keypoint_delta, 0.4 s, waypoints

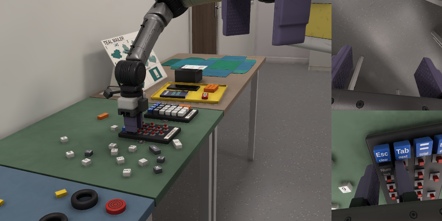R -116 408 1022, -1 100 0, 39 0 92, 27. L 116 52 440, 0 100 0, -38 0 92, 94. Camera 1207, -1 33 94, 100 4 0

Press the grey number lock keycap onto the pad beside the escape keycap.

R500492500502500505499500496 L500501500
